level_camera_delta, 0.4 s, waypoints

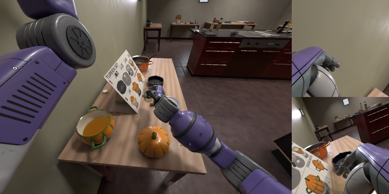R 11 352 422, -60 55 57, 62 -13 78, 43, tips 15 16 124, 21 72 125, 4 75 125, -12 74 122. L -248 -117 482, 24 69 69, 84 21 -50, 96, tips 15 12 123, 21 -106 124, 4 -106 125, -13 -107 122. Base. Head 5 43. Camera 506, 0 68 74, 100 0 0

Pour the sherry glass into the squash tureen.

R557523580498517507485t501529493i499483496m500492498r500496499 L500500500t500500500m500500500
